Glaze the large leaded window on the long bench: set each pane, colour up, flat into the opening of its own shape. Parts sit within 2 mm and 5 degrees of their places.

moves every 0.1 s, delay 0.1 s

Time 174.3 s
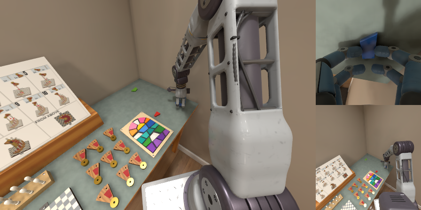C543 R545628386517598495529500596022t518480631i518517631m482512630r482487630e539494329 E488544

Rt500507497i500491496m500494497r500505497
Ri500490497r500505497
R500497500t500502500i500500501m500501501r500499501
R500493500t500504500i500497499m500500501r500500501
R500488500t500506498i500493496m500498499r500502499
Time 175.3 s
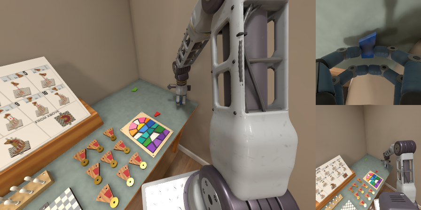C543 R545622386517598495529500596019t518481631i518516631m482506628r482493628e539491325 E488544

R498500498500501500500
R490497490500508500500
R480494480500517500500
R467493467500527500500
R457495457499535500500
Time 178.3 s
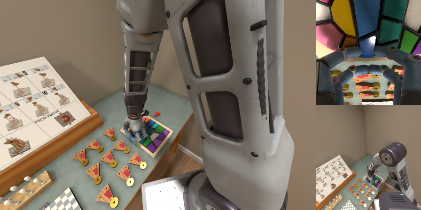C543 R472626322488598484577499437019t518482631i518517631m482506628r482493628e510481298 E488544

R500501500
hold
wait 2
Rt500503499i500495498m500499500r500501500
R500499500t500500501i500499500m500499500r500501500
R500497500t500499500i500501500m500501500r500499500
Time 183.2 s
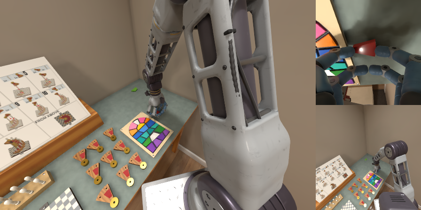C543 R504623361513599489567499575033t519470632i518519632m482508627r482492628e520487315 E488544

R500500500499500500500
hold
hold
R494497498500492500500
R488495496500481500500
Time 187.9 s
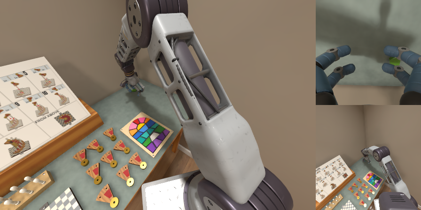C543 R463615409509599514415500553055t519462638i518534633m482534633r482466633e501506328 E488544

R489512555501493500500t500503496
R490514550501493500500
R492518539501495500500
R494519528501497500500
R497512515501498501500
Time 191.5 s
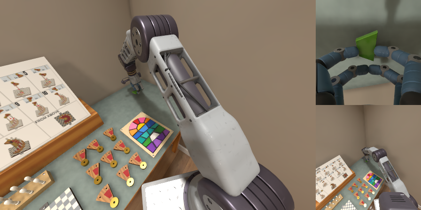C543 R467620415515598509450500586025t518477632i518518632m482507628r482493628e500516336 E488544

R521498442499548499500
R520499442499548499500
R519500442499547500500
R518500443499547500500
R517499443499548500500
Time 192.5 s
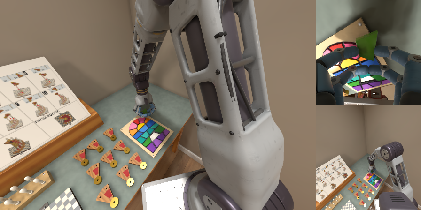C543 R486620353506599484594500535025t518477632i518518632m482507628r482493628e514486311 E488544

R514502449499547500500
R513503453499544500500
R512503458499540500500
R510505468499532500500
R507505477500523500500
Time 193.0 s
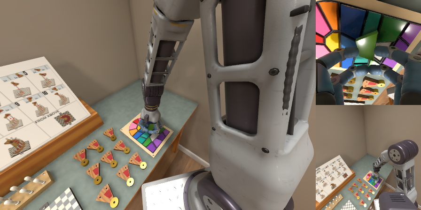C543 R493621327491598484589501455025t518477632i518518632m482507628r482493628e522477297 E488544

R504504488500512500500
hold
hold
hold
R500501500
R499503500500499500500
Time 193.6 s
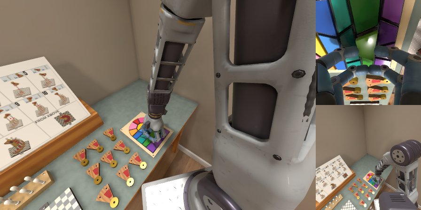C543 R495623321488598486577501437025t518477632i518518632m482507628r482493628e523476295 E488544

R499505500
R500506500
R501506500
R500505500
R500503500
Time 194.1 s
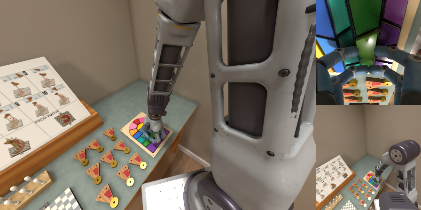C543 R495625321488598486578501437025t518477632i518518632m482507628r482493628e522477297 E488544

R500502500
hold
hold
R499500500t500505498i500492496
R499499500t500502499i500497499m500499500r500501500
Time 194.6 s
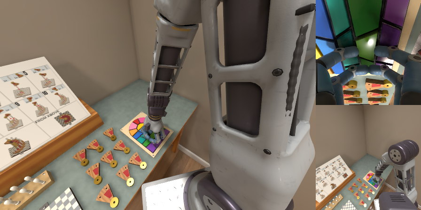C543 R495626321488598486578501437025t518477632i518518632m482507628r482493628e521478298 E488544

R500498500t500499500i500501500m500501500r500499500
R500496500
R500492500t500498500i500501500m500501500r500499500
R499487501500498500500i500503500m500505501r500495501
R496482504501491499500t500497499i500505499m500513501r500487501
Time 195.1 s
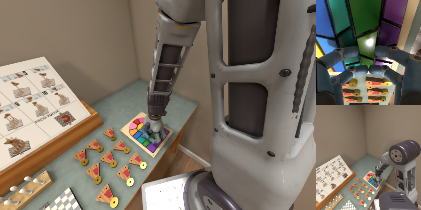C543 R494623321488598486578501438027t518476632i518518632m482508628r482492628e523476295 E488544

R492477508502481499500t500495501i500508499m500516502r500484502
R486470514503469498500t500493501i500510499m500516502r500484502
R483465518504459498500t500491503i500511501m500514501r500486501
R481464519505455499500t500490507i500511506m500513505r500487505
R482465519505455500500t500490511i500512511m500513510r500487510
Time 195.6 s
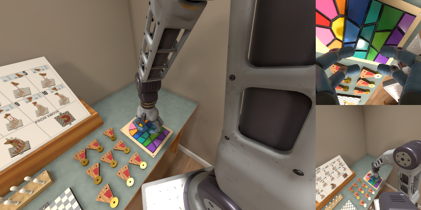C543 R489610327496599487597501476044t519468633i518529631m482526631r482474631e525473287 E488544

R482467519505455500500t500490512i500510513m500513514r500487514
R481467519505455501500t500492508i500507509m500506510r500494510
R482470518504458502500t500496504i500504506m500506507r500494507
R485475516503462503500t500499501i500502502
R489483513503469503500t500501500
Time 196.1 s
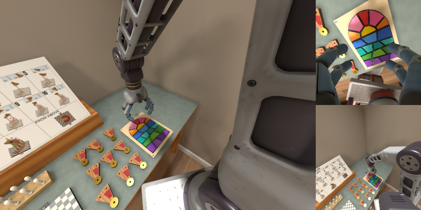C543 R480592337502600497584500555073t519454647i518544646m482542645r482458645e526472282 E488544

R492490510502478502500t500501499
R495496505501489501500
hold
R500499500500499500500
R500500500500500500500
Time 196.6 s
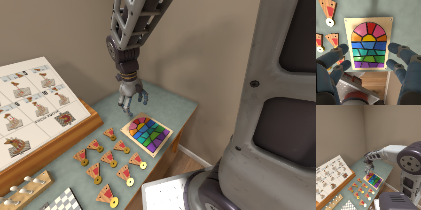C543 R476587341500600500560500580073t519455647i518544646m482545647r482455647e526471281 E488544

hold
hold
hold
hold
hold
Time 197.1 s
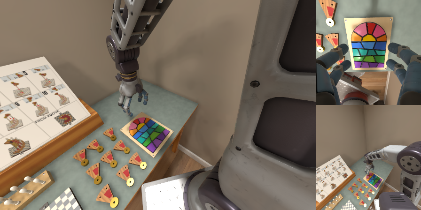C543 R476587341500600500560500580073t519455647i518545646m482545647r482455647e526471281 E488544

hold
hold
hold
hold
hold
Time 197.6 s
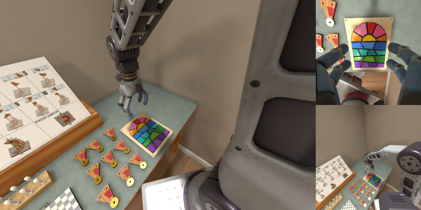C543 R476587341500600500560500580073t519455647i518545646m482545647r482455647e526471281 E488544

done
